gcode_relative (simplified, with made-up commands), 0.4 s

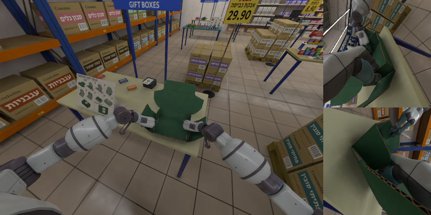R 690 -128 823, 75 -10 -66, 14 99 0, 0, tips 21 46 153, 30 63 155, 6 64 154. L 619 148 857, 54 -8 -84, 4 100 -7, 0, tips 22 -46 153, 29 -65 154, 6 -65 154. Base. Head 8 45. Camera 164 12 1498, 70 10 -71, 14 -99 0

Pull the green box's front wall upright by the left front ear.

T1 G91 G1 X-0.6 Y0.3 Z-1.1 A-0.2 B-0.6 C0.0 S0.4
T2 G91 G1 X12.4 Y-10.6 Z-6.6 A4.5 B10.9 C-7.3 S0.0
T2 M100 (thumb) 2.0 -13.9 -7.5
T2 M100 (index) -0.2 9.4 -5.2
T2 M100 (middle) 0.9 5.4 -2.4
